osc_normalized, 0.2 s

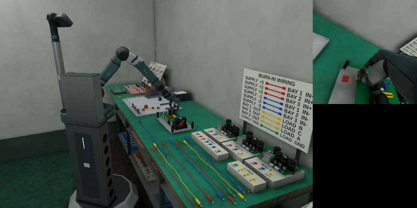R 339 -511 878, 12 4 -99, 29 -96 0, 9, tips 13 30 124, 15 63 125, 7 45 63. Base. Camera -1329 -916 1527, 90 30 -33, 31 -95 -3

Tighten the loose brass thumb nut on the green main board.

[-0.004, 0.001, -0.005, 0.029, -0.105, -0.148, 1.00, 0.000, 0.000, 0.000, 0.000, 0.000, 0.000, 0.000, 0.000, 0.000, 0.000, 0.000, 0.000]
